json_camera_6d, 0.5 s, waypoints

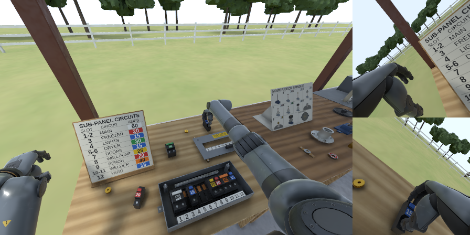R 222 29 922, -1 79 61, -31 -58 75, 45, tips 17 12 124, 26 75 125, 6 73 125, -13 41 66. L -486 189 467, -20 57 80, 50 76 -41, 69, tips 17 -4 124, 27 -89 125, 6 -89 124, -13 -40 67. Base. Camera 646, 0 -79 -61
{"right": {"position": [0.222, 0.029, 0.922], "rotation": [-0.949, 0.182, -0.257, -0.314, -0.582, 0.750], "gripper": 0.045, "thumb": [0.017, 0.012, 0.124], "index": [0.026, 0.075, 0.125], "middle": [0.006, 0.073, 0.125], "ring": [-0.013, 0.041, 0.066]}, "left": {"position": [-0.486, 0.189, 0.467], "rotation": [0.840, -0.318, 0.439, 0.503, 0.760, -0.412], "gripper": 0.069, "thumb": [0.017, -0.004, 0.124], "index": [0.027, -0.089, 0.125], "middle": [0.006, -0.089, 0.124], "ring": [-0.013, -0.040, 0.067]}, "base": [0.000, 0.000, 0.000]}

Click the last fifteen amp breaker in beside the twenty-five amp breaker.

{"right": {"position": [0.222, 0.031, 0.924], "rotation": [-0.949, 0.182, -0.257, -0.314, -0.582, 0.750], "gripper": 0.036, "thumb": [0.017, 0.018, 0.124], "index": [0.026, 0.070, 0.125], "middle": [0.006, 0.073, 0.125], "ring": [-0.013, 0.041, 0.066]}, "left": {"position": [-0.485, 0.189, 0.467], "rotation": [0.840, -0.318, 0.439, 0.503, 0.760, -0.412], "gripper": 0.068, "thumb": [0.017, -0.004, 0.124], "index": [0.027, -0.089, 0.125], "middle": [0.006, -0.089, 0.124], "ring": [-0.013, -0.040, 0.067]}, "base": [0.000, 0.000, 0.000]}
